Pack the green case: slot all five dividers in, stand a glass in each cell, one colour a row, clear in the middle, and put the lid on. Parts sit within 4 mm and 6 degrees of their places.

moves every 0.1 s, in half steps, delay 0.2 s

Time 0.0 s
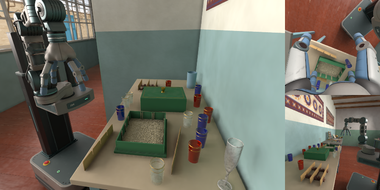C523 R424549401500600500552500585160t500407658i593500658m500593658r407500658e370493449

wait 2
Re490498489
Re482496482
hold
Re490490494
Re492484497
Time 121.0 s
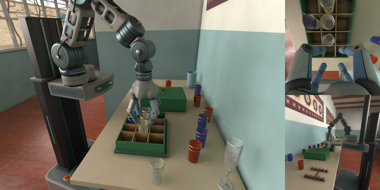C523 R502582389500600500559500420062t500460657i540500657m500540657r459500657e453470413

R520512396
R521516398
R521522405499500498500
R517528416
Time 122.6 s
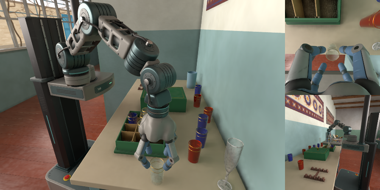C523 R510595347500600500560500420062t500460657i541500658m500540657r459500657e465492390

R500524500
hold
hold
hold
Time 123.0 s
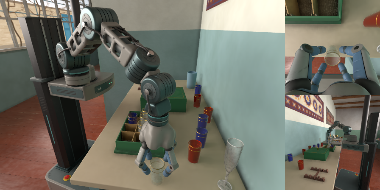C523 R510601347500600500560500420062t500460657i541500658m500540657r459500657e467496389

hold
Rt500504500i494500500m500495500r505500500
hold
Rt500505500i494500500m500495500
Rt500504500i494500500m500495500r504500500
Rt500504500i494500500m500495500r504500500
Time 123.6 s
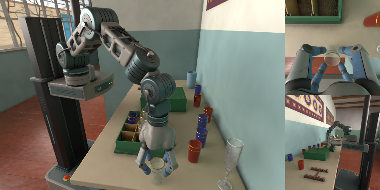C523 R510601347500600500560500420055t500463657i537500658m500537657r463500657e467496389

Rt500504500i494500500m500495500r504500500
Rt500504500i494500499m500495500r504500500
Rt500501499i496500498m500497499r503500499
Rt500505498i490500496m500492497r509500497
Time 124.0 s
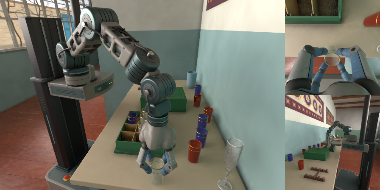C523 R510601347500600500560500420046t500467657i531500658m500532658r466500657e467496389

Rt500509497i485500494m500486494r514500495
R501490502t500510497i484500494m500485494r515500494
R499472502r515500494
R495448512
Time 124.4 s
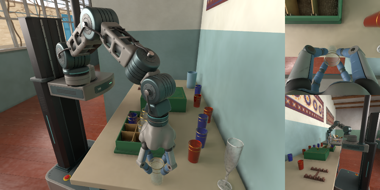C523 R510601347500600500560500420043t500469657i530500657m500530657r468500657e467496389

R491430527i485500494
R486424546
R480430562
R474442576
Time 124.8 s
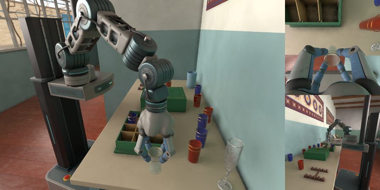C523 R509590351501600499559499420043t500469657i529500657m500530657r468500657e464489392

R470456585
R470468590
R468478592
R471492587e464472542
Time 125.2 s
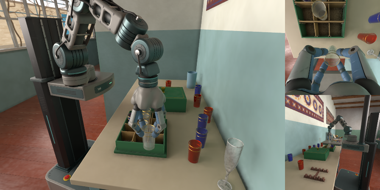C523 R504578367501600499560499420043t500469657i529500657m500530657r468500657e456475403

R475506578
R479518558
R489526534
R496524516
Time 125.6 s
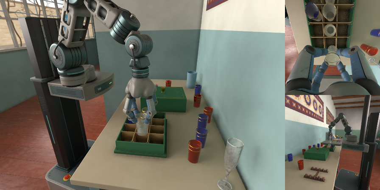C523 R498578385501600499560499420043t500469657i529500657m500530657r468500657e448468412

hold
hold
hold
hold
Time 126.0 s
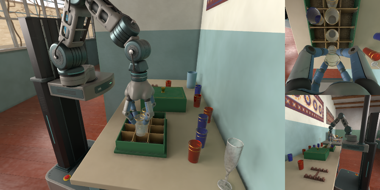C523 R497582388500600500560499420043t500469657i529500657m500530657r468500657e449468413

R500518500
R501536502
R501554502
R500560500
R500554500
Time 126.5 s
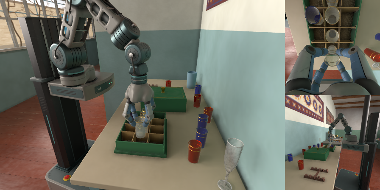C523 R497585388500600500560500420043t500469657i529500657m500530657r468500657e451470412

R500540500
R500524500
R500512500
R500504500
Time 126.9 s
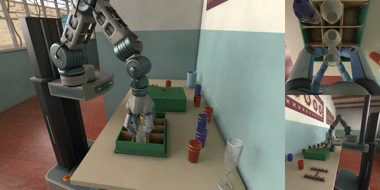C523 R497596388500600500560500420043t500469657i529500657m500530657r468500657e457475409

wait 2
Rt500504498i492500497m500493497r508500497
R500502500t500499500i500500501m500499500r499500500
Rt500498500i502500500m500502500r498500500
Rt500496500i504500500m500504500r496500500
Rt500492500i510500499m500509500r492500500
